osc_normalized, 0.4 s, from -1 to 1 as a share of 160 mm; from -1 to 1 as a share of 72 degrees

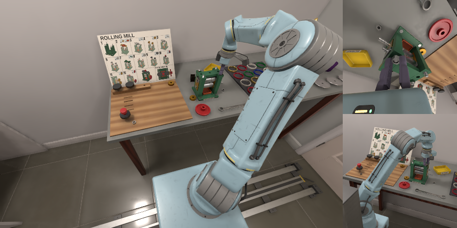R 532 -236 165, -1 0 -100, -75 66 0, 16. Base. Camera 13 166 558, 61 -16 -78, -25 -97 0

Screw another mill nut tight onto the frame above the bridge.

[0.036, 0.014, -0.001, -0.001, 0.001, -0.637, 0.99, 0.000, 0.000, 0.000]
